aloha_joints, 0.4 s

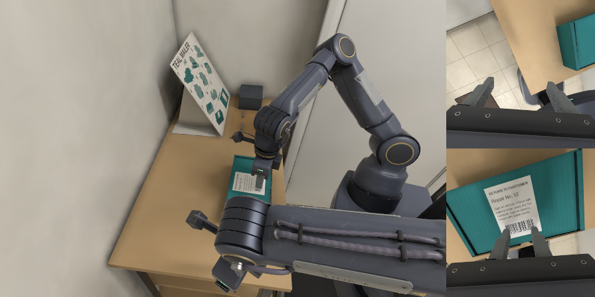R joints -1 46 49 95 131 -77 -111, 425 0 98, 0 -1 -100, -3 -100 1, 35. L joints 7 8 0 98 -11 72 -19, 414 290 172, 3 -17 -99, -27 -95 15, 90. Torso joints 420. Base. Camera 387 474 680, 23 -68 -70, -95 -33 0
[0.124, 0.138, 0.006, 1.703, -0.189, 1.249, -0.339, 0.82, -0.018, 0.802, 0.859, 1.651, 2.282, -1.343, -1.944, 0.32, 0.420, 0.000, 0.000, 0.000]

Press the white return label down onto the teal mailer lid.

[0.124, 0.139, 0.005, 1.703, -0.189, 1.249, -0.339, 0.82, 0.008, 0.846, 0.872, 1.675, 2.231, -1.316, -2.086, 0.32, 0.420, 0.000, 0.000, 0.000]
